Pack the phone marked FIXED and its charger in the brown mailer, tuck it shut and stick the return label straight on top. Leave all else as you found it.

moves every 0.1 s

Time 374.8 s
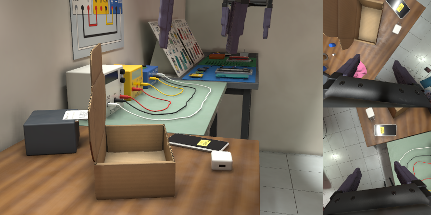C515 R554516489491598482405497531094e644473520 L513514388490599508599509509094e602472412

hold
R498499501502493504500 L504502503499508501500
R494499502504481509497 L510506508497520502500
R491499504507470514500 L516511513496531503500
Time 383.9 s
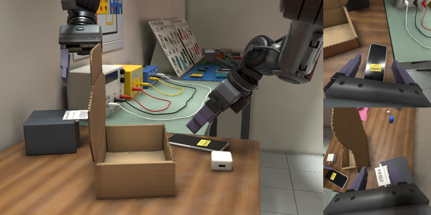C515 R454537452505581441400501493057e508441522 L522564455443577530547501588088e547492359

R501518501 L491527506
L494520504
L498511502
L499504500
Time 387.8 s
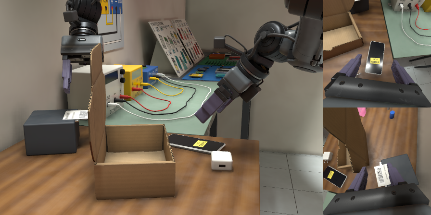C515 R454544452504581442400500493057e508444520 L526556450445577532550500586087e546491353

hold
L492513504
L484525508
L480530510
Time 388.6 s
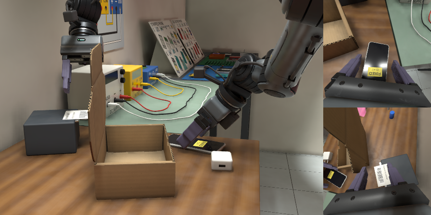C515 R454544452504581442400500493057e508444520 L517574456444577532550500587087e548493360

hold
L500500500
L500500500500500500468
hold
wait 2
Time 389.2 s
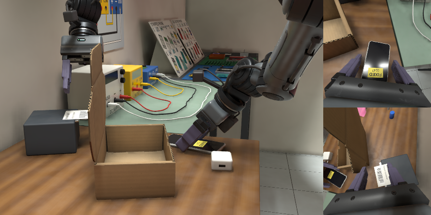C515 R454544452504581442400500493057e508444520 L517575456445577532550500587087e548493360

hold
hold
hold
hold
L497483500500502500500
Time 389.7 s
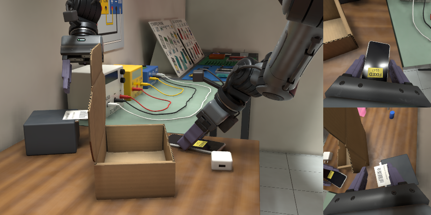C515 R454544452504581442400500493057e508444520 L517575456445577532550500587069e548493360

L494467499500505500500
L487464497500510500500
L482468496500515500500
L481473493500518500500
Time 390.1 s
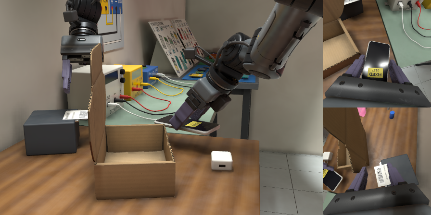C515 R454544452504581442400500493057e508444521 L512561454450577540562500578069e541487349

L481477490501519500500
L481483486501518500500
L481489481500518500500
L481495477500518499500
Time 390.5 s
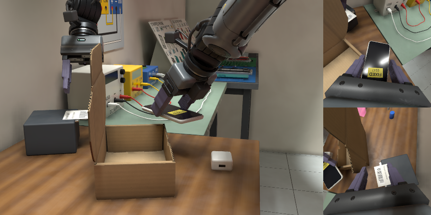C515 R454544452504581442400500493057e508444521 L504554449460576551579501561069e534478336

L480500473500518499500
L480502471500518499500
L481502471500518500500
L481502470500518500500
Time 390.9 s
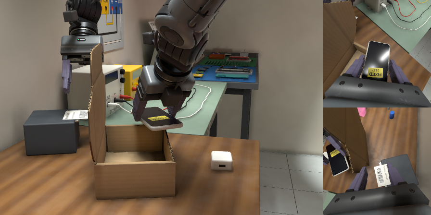C515 R454544452504581442400500493057e508444521 L495553436478577561594500533069e528468327

L481502471500518499500
L482502474500516499500
L485501478500514500500
L493501487500508500500
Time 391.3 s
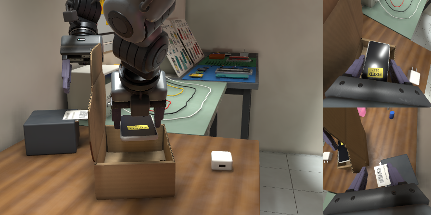C515 R454544452504581442400500493057e508444521 L488554426493577564599500511069e523460324

L498500496
hold
hold
L499515500
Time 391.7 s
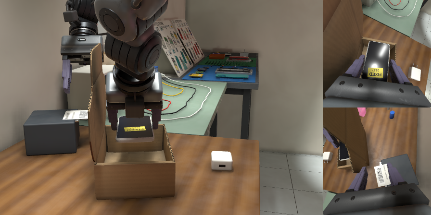C515 R454544452504581442400500493057e508444521 L487554424496577564600500507069e522460324

L500531500
L501537501
L500535500
L499528499
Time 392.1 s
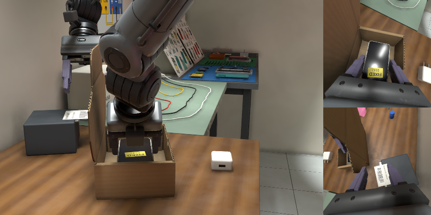C515 R454544452504581442400500493057e508444521 L487569424496576565600499507069e523467332

L500519500499500501512
L500509500
L499502499500500500500
hold
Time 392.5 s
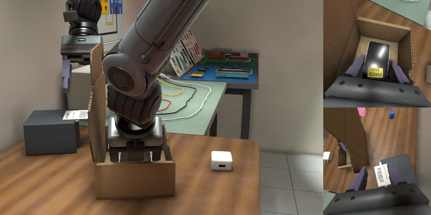C515 R454544452504581442400500493057e508444520 L487575424496577564600500507069e523469335

L500499500
hold
hold
hold
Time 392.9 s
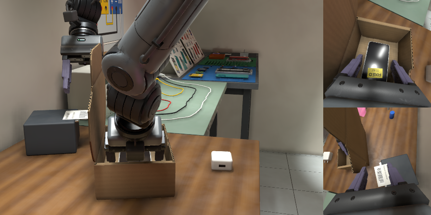C515 R454544452504581442400500493057e508444520 L487574424496576564600500507081e523469335

L500484500
L501468500
L504460498500500500497
L513460497500501500492
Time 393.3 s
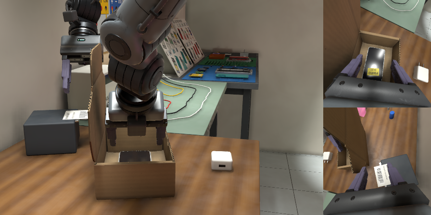C515 R454544452504581442400500493057e508444520 L487563423495577564600500507081e523464328

L528471494500504500500
L541485491500506500486
L549494489500506499500
L550496489500506499488
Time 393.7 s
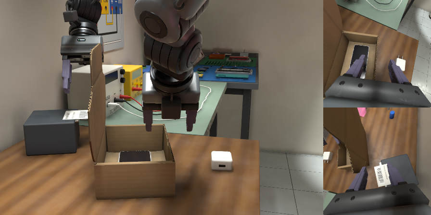C515 R454544452504581442400500493057e508444520 L507554419501577564600500499061e528458317

L548496490501506500500
L547499490501506500500
L542505492500506500500
L533510495500505500500
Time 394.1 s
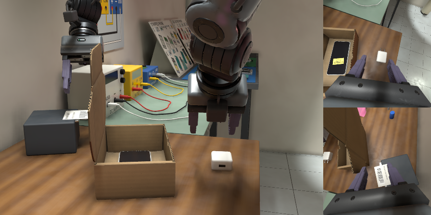C515 R454544452504581442400500493057e508444520 L526554415506577564599500490061e536457311

L518508497
hold
hold
hold
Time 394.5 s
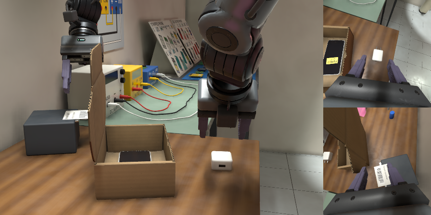C515 R454544452504581442400500493057e508444520 L529556414507576564599500489061e538457310

L502508510
L504517519
L505523523
L505525521
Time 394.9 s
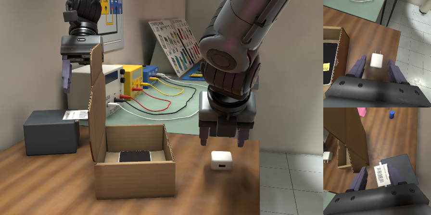C515 R454544452504581442400500493057e508444521 L531564422507576564599500489061e536464316

L503523515
L501520509
L500519505
L500517504
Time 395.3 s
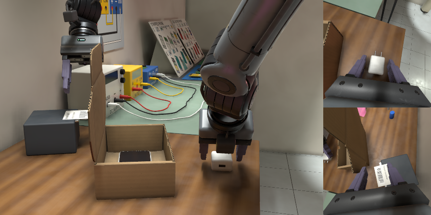C515 R454544452504581442400500493057e508444520 L531572426507576564599500489061e536470323

L501510502
L501503500
hold
L500500500500500500467
hold
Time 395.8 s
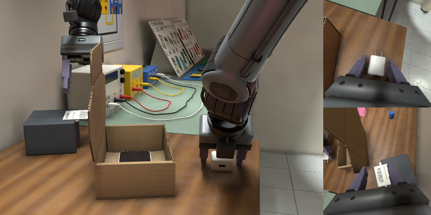C515 R454544452504581442400500493057e508444520 L531575427507576564599500489061e536472325

hold
hold
hold
hold
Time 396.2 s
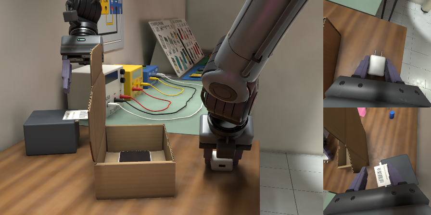C515 R454544452504581442400500493057e508444520 L531575427507576564599500489045e536472325

hold
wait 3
L497486500500499500500
L493472499
L481468497499498500500
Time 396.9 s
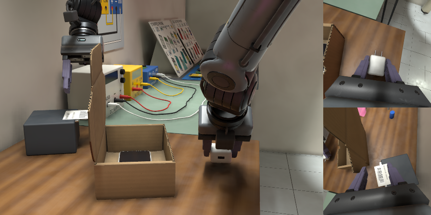C515 R454544452504581442400500493057e508444521 L531570427507576564599500490045e535469322

L470470497500496500500
L464473497500495499500
L461477497500495499500
L459482498501495500500
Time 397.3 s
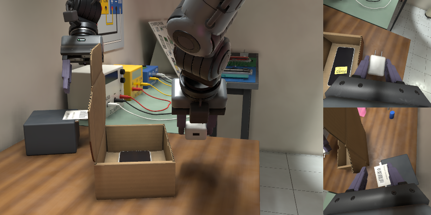C515 R454544452504581442400500493057e508444521 L515556425503577564600499497045e531462319

L456489497500495500500
L455495497500495500500
L455500498500496501500
L461502499500496501500
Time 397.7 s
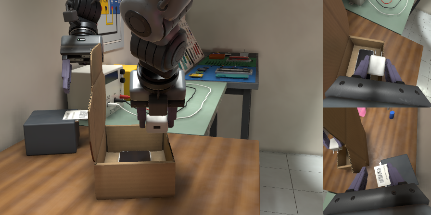C515 R454544452504581442400500493057e508444521 L498554424498577564600500503045e526461322

L469503499500497500500
L482502499500498500500
hold
hold
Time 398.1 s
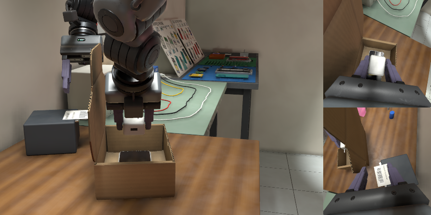C515 R454544452504581442400500493057e508444520 L486555424496577564600500507045e523461325

hold
L500513500
L500527500
L501531501
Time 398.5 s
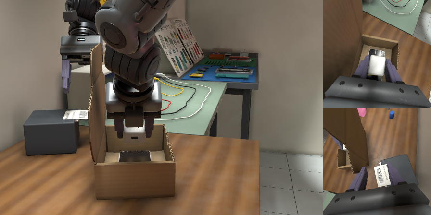C515 R454544452504581442400500493057e508444520 L486559424496577564600500507045e523463327

L500529500
L501523499
L500516499500500500510
L500508500500500500508
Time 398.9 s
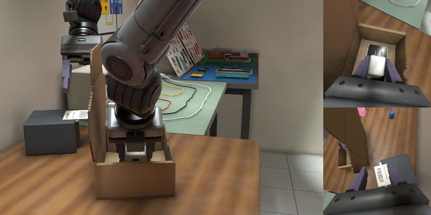C515 R454544452504581442400500493057e508444520 L487571424496576565600500507045e523468332

hold
hold
hold
hold
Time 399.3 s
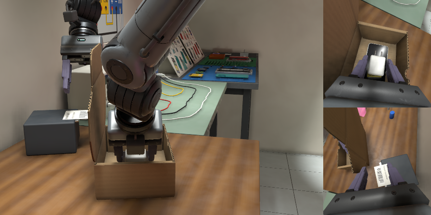C515 R454544452504581442400500493057e508444520 L487571424496576564600500507053e524468333

hold
hold
L500483500
L501465499500499499500
L505458492502493493500
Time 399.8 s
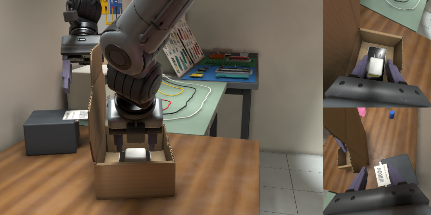C515 R454544452504581442400500493057e508444521 L487564424496576564600499508053e524465328

L512459487505486486497
L519468483508479479500
L522476479511474474500
L523480477511473472500
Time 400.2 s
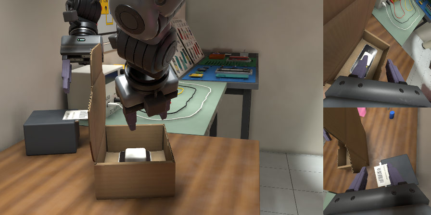C515 R454544452504581442400500493057e508444521 L494549416497570571588469535050e533459314

L523480477511474471500
L523480477511474471500
L523481477511475470497
L521481477511477469500
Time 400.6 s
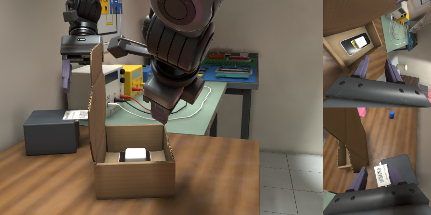C515 R454544452504581442400500493057e508444521 L504540406496560580546430555047e546452303

L517481478511478468500
L509482480511479468500
L500484483511480467500
L488487486511481466500e501494497
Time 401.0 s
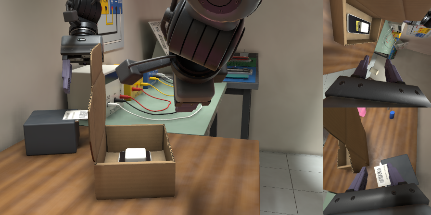C515 R454544452504581442400500493057e508444520 L508532397496548587487413548047e553445297

L477489489511482466497
L469490491511484465500
L466491493511485464500
L463491493511486464500
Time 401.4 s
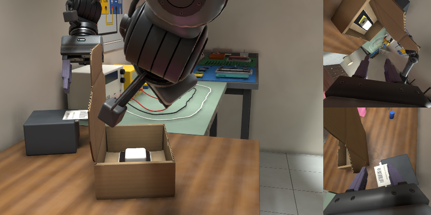C515 R454544452504581442400500493057e508444521 L498528393495538593439425527044e550448299

L463491492511487464500
L464491492511489464500
L465491492510490464500
L468492493509491468500
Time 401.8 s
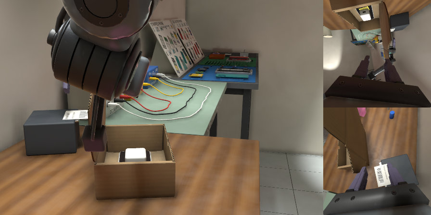C515 R454544452504581442400500493057e508444521 L479523389495523597403475501044e544455305

L474494494508492474500
L485497497505496485500
L495499499501499495500
hold
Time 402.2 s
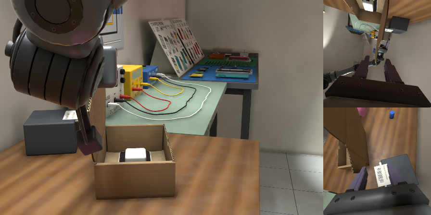C515 R454544452504581442400500493057e508444521 L472521387493517598400500493044e540458309

hold
hold
hold
R503500500 L499503516
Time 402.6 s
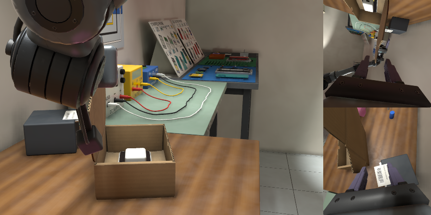C515 R454544452504581442400500493057e508444521 L472521387493518598400500493044e540458309

R506500500 L498505530500500500490
R506500502 L498505533
R504500501 L498505525
L498503512
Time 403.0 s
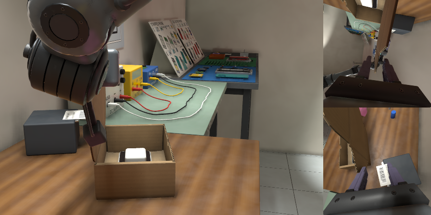C515 R456544452504581442400500493057e509444523 L471524401493517598400500493034e538463314

L499501503
hold
L500500500500500500466
hold
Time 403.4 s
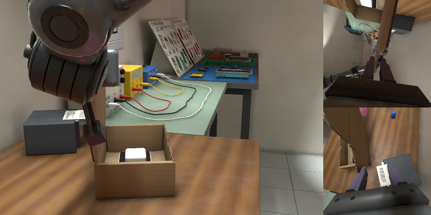C515 R456544452504581442400500493057e509444523 L471524401493518598400500493012e538463314

hold
hold
R502499500
R511499499
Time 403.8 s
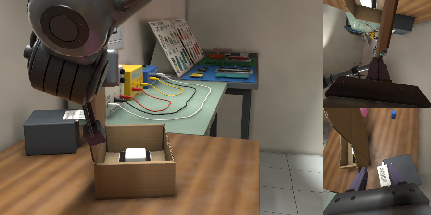C515 R457544452504581442400500493057e509443523 L471524401493518598400500493006e538463314

R519500498
R521501495
R518501491
R515500486
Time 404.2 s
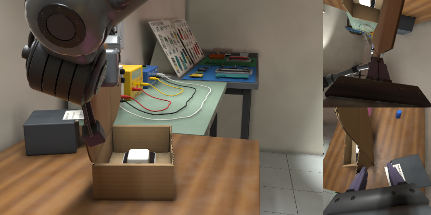C515 R465544450504581442400500493057e512444529 L471524400494518598400500494006e538463314

R512500483
R508500484
R505500483499499500500
R504500472499496500500
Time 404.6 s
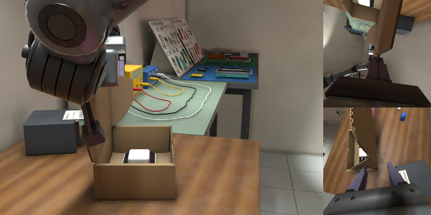C515 R468544444505581442400500491057e512445528 L471524400494518598400500493006e538463314

R505500464500494500500
R504499472
R501500489499499500500
hold
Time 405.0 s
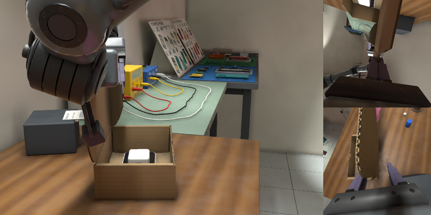C515 R470544435509581442401500486057e509445520 L471524400493518598400500493006e538463314

R499500500500500500460
R499500500500500500460
R500500500500500500460
R500500500
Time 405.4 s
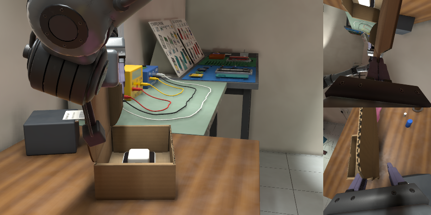C515 R470544435509581442401500485053e509445520 L471524400493518598400500493006e538463314

hold
R499500500500501500460
R499500500500501500468
hold
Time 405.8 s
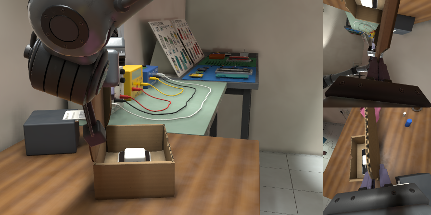C515 R470544435509581442401500486018e509445520 L471524401493518598400500493006e538463314

hold
hold
L500500500500500500516
hold
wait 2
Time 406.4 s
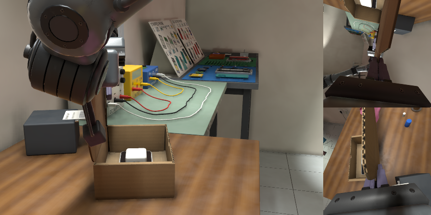C515 R469544435508581442401500486008e509446520 L471524401493518598400500493006e538463314

hold
hold
hold
hold
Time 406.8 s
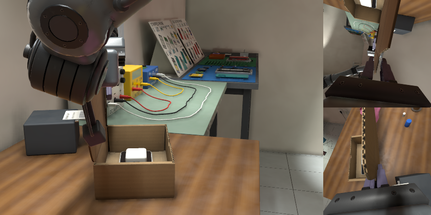C515 R469544435508581442401500486008e509446520 L471524401493518598400500493022e538463314

L501500497500500500508
L502500482
L500500466500500500518
L484500461
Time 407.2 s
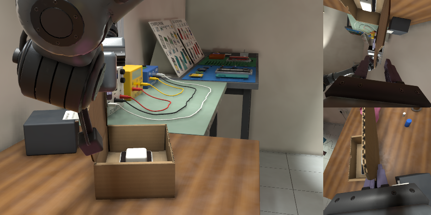C515 R470544435508581442401500486008e509446520 L470524390493518598400500493048e539461312

L468503467500500500512
L469515478
L480528486
L492535493
